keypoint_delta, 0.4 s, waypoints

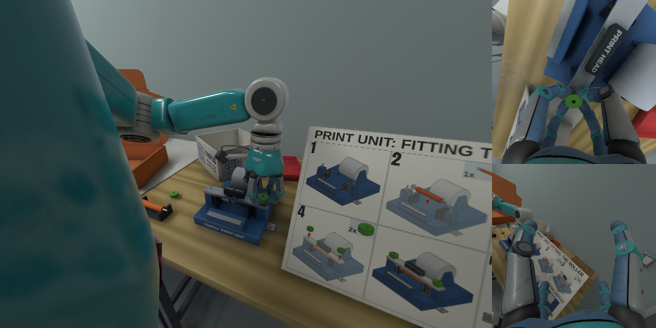R 385 -89 -18, -21 7 97, 92 36 18, 126, tips 0 -73 123, 72 0 123, 0 72 123, -72 0 123. L 38 244 305, 0 100 0, -77 0 64, 19, tips 0 14 121, 15 0 121, 0 -18 122, -17 0 122. Base. Head 54 27. Camera 333, 0 46 89, 100 0 0

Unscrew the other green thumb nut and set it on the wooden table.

R501500501 L503496500512501491491501511t500487492i478498485m500526483r526498482 B499500501 E499499
